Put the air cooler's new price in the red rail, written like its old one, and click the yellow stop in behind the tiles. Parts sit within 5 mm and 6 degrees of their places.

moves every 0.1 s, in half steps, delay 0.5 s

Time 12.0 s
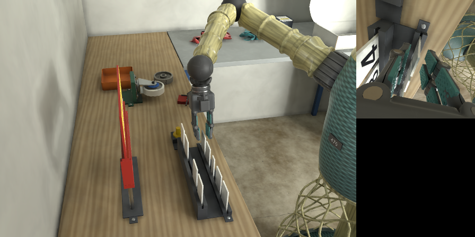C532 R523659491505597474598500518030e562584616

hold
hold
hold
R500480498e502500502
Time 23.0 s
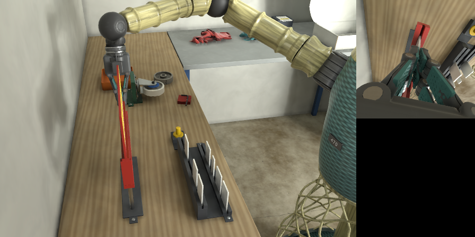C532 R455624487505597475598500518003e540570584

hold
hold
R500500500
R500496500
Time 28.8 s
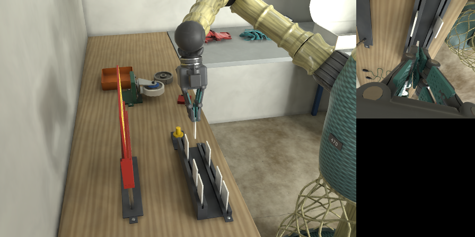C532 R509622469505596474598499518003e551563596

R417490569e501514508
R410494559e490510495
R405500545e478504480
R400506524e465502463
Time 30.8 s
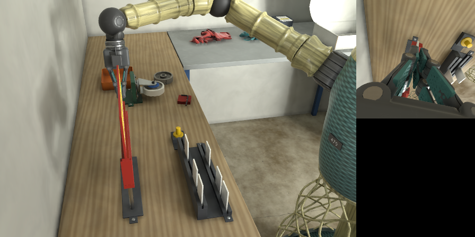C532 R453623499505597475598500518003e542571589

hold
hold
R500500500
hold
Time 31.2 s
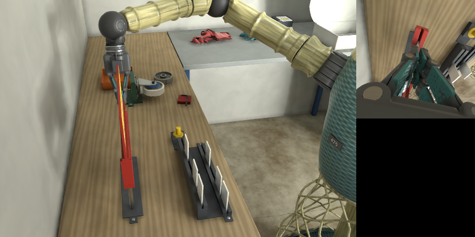C532 R455623489505597475598500518003e540570585

hold
R500500500500500500510
R500500500500500500508
hold
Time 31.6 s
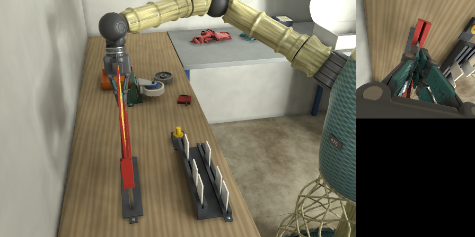C532 R455623487505597474598500518003e540570584

hold
R500498504
R497500516
R498502522
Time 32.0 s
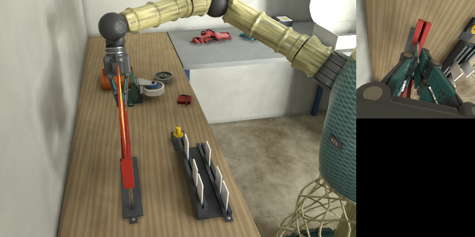C532 R455624487505597474598500518014e540570584

R499500514
R498498504
hold
hold
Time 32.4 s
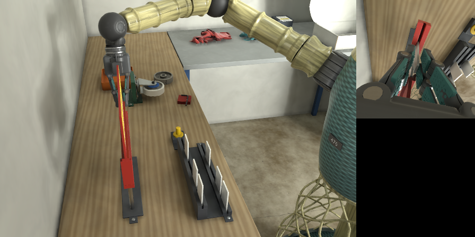C532 R455624489505597475598500518014e540570585

R502500500500500500486
hold
hold
hold
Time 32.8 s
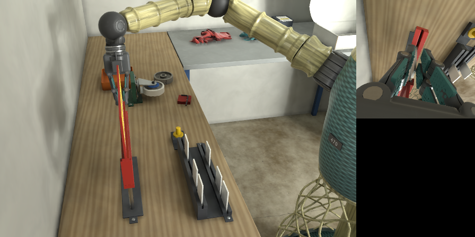C532 R454624491505597474598500518014e541570586

R502498496
R503498484
R506498473
R504498478
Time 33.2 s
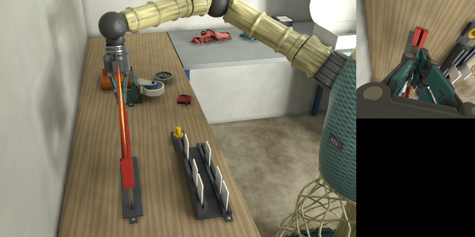C532 R454624491505597474598500518003e541570586

hold
hold
hold
hold
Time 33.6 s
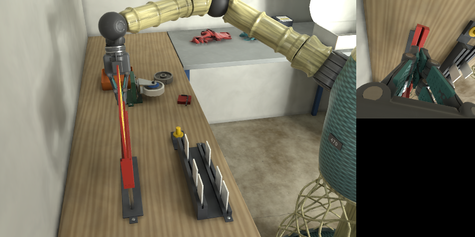C532 R455624488505597474598500518003e540570585

hold
R502500498500500500524
R502500500
hold
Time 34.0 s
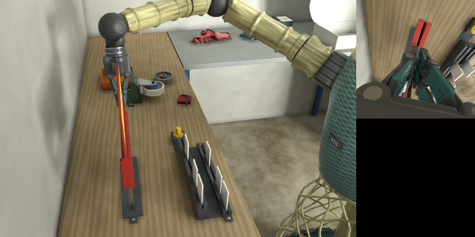C532 R455624487505597474598500518003e540569584

hold
hold
hold
R500486502
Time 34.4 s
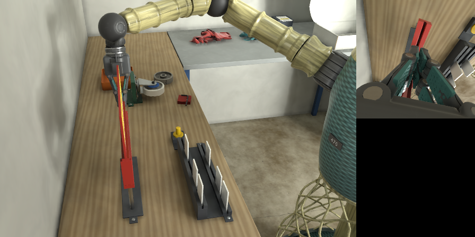C532 R455624487505597474598500518030e540569584

R498466506
R513450513e513488511
R538446519e524488528
R566460517e535488541
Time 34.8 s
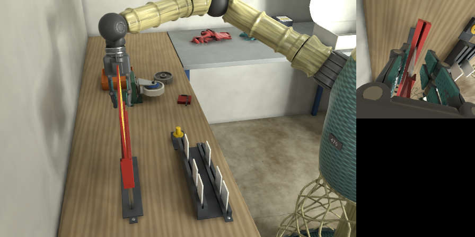C532 R455624487505597474598500518030e540569584

R591484503e540496549
R601508478e531500540
R595520454e518498521
R583526437e504494502
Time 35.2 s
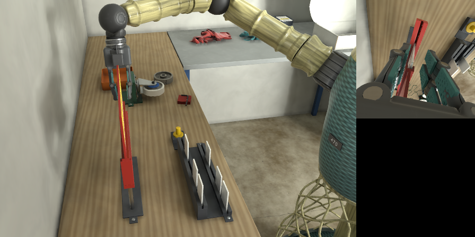C532 R458615490505597474598500518030e543567587

R577530428e493490485
R574530422e486488475
R574530420e484486469
R572530420e483484467
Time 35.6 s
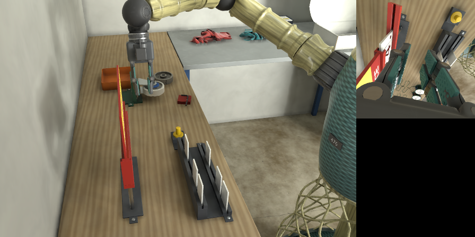C532 R480615485504597474598501518030e550566595

R572530422500500500500e481484461
R572530422e478482456
R572530420e478480450
R572530420e476482444
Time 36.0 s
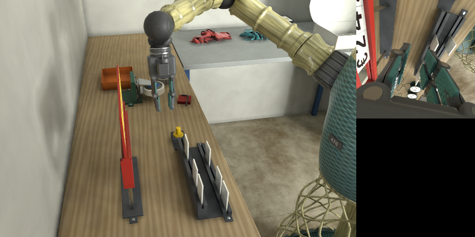C532 R494621470504597475598500518030e548563591

R572530422e475482440
R570532422e475480436
R568540424e474482430
R561552431500500498500e472490430
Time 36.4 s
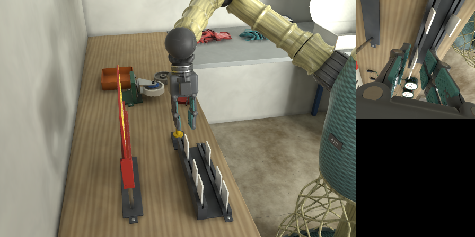C532 R510627453504597475598501518030e543559581

R554566442e473500434
R539566457e476506446
R524554474e481510465
R511534489e489508483
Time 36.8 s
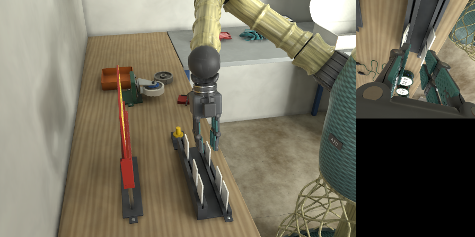C532 R525635436504597475598501518030e538554567

R506516496e494506494
hold
hold
hold
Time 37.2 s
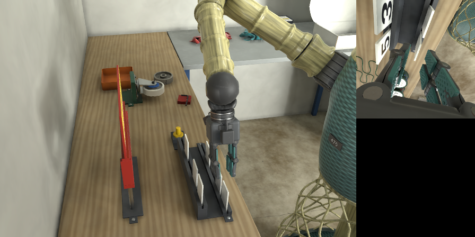C532 R534649427505597475598500518030e533554555

R500518500
R500538498
R500544498
R500538498e489516491
R502522500e492512497
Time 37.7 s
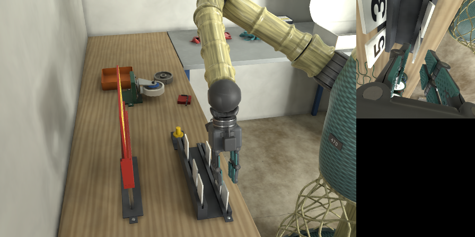C532 R535650426505597475598500518030e532555554

Re498504500
hold
R500498500500500500470
hold
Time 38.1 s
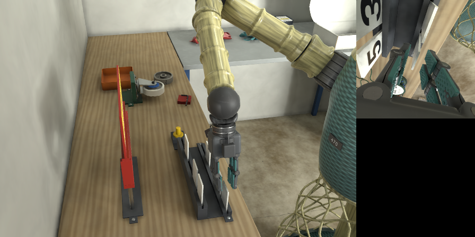C532 R534657426505597475598500518030e530558552

hold
hold
R502500498
hold
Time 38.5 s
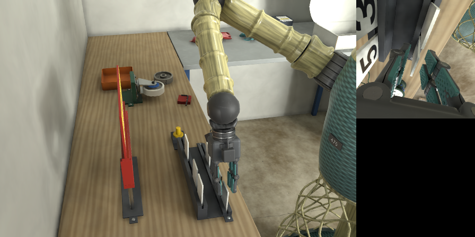C532 R535659426505597475598500518030e530559552

hold
R500500500
hold
hold
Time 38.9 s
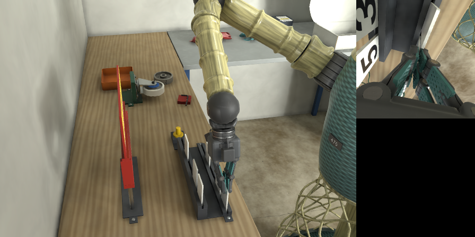C532 R534659426505597475598500518003e530559552

hold
hold
R500500500
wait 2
R500480500
R500454500
R494424500e520476519
R486406501e522474524
R472400502e522476524
R460404507e520482523
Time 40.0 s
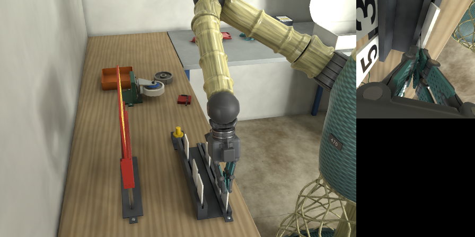C532 R535659426505597475598499518003e530558553

R449414520e519490533
R441430539e517500543
R437454561e516512557
R436476577e517522565
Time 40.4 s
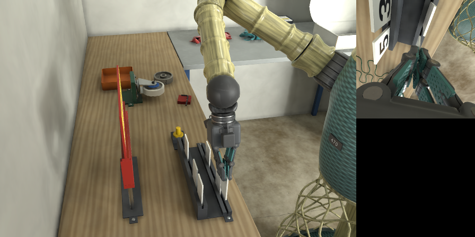C532 R532641427505597474598500518003e535552557

R436488583e519526567
R436490583e521526563
R438490583e521528559
R438490583e520526555
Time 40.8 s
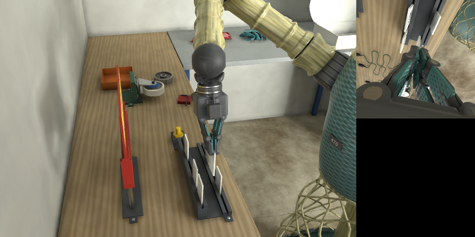C532 R520624433505597474598500518003e539552567

R436492583e520524551
R436492583e520524547
R436492583e519524543
R438490583e517522539
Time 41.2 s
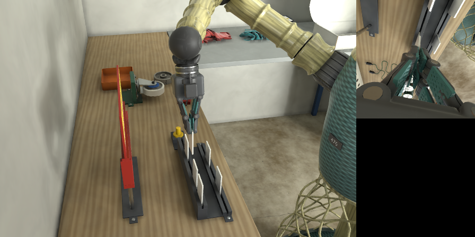C532 R506621451505596474598499518003e543559581

R436490583e515520533
R434492579500500502500e512518525
R423496568e503516512
R414500555e487512491
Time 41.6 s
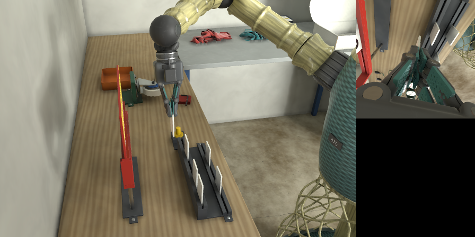C532 R493619470505596474598499518003e548564592

R406506529e474506472
R406512509e463504457
R425510496e467502458
R451508490
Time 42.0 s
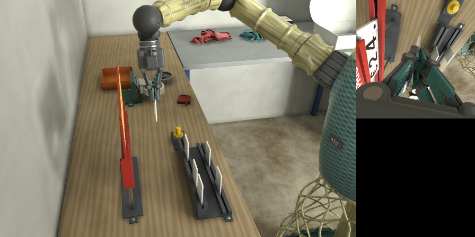C532 R476617490505596474598500518003e550569597

R477504490
R493500492
hold
hold
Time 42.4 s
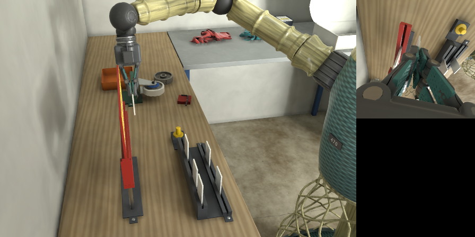C532 R458619495506596474598499518003e543570590

hold
hold
hold
hold
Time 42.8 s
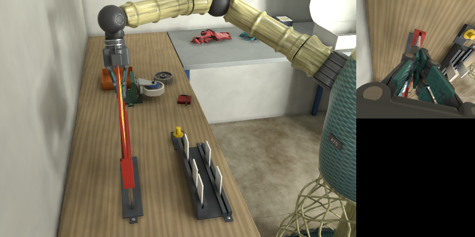C532 R454620494505597475598500518003e542570587

hold
R502512498
R502524498
R501520492
R503506484
R506500475
R506500473
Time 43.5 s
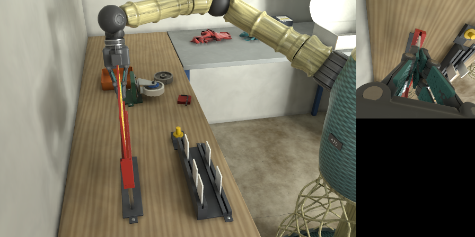C532 R454620494505597474598500518003e541570587

R504500478
R503500484
R503500490
hold
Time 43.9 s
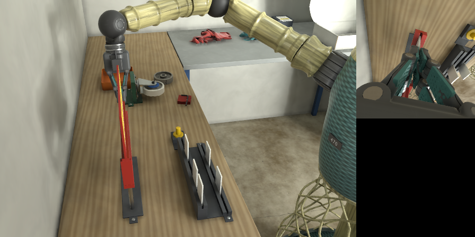C532 R454623492505597475598500518003e541570586

hold
hold
R500500498500500500524
hold
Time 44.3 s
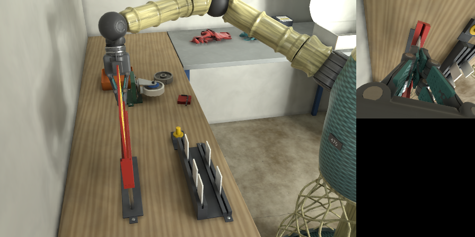C532 R455623488505597475598500518003e540569584

hold
hold
R500486502
R499468508e502496502
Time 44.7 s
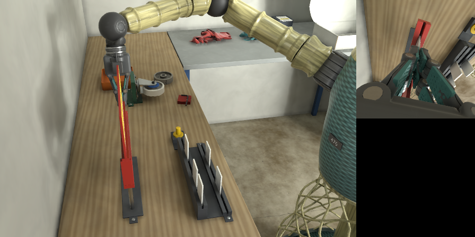C532 R455623487505597475598500518019e540569584

R511452513e511492511
R534446519e524486524
R563456515e535486539
R586484501e538492545
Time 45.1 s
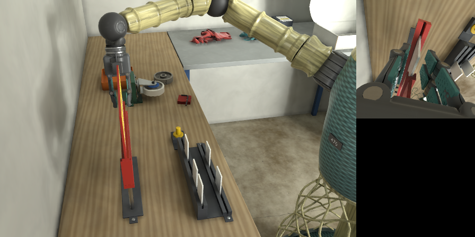C532 R455623487505597475598500518030e540569584

R592510477e529498536
R584524449e511498513
R573530428e495494490
R562532417e484492473
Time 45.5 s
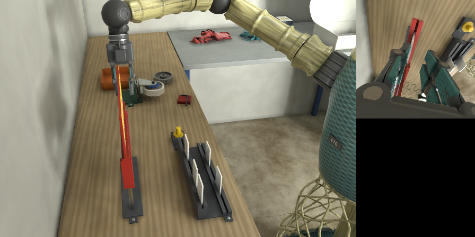C532 R462612491504597474598500518030e545567590

R555534413e477490464
R553536412e475488458
R553536414e474488454
R553534414e474488450
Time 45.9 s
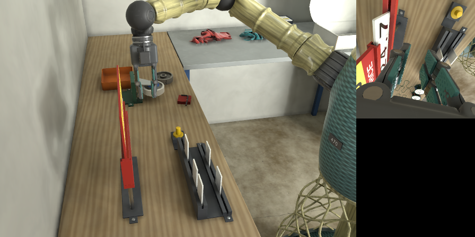C532 R480616482504597475598501518030e548566593

R553532414e474486446
R553534412e471488442
R551534414e471488438
R551534414e473488434
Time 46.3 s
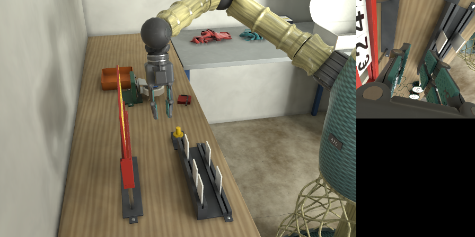C532 R492624463504597475598500518030e543563585

R552534416e474488430
R552532418500500500500e476490428
R543526430e481490437
R532520449e486494453
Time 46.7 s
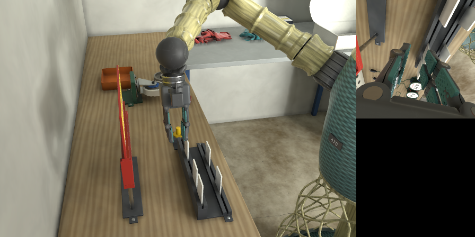C532 R503631444504597475598500518030e537560572

R518512471
hold
hold
hold
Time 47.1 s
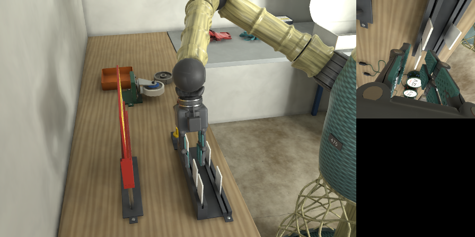C532 R514638427504597475598500518030e532557556

R502500500
hold
hold
hold
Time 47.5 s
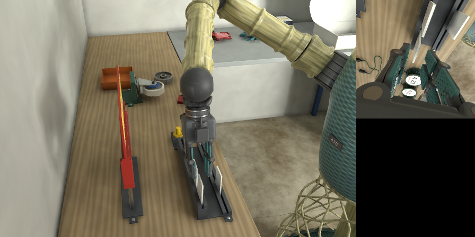C532 R516640423504597475598500518030e531556553

R500500502
hold
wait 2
R502520496
R502540496
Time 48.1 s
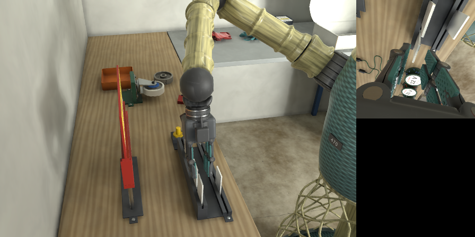C532 R516640423504597475598500518030e531556553

R500546496e487520493
R500538498
R502522500
hold
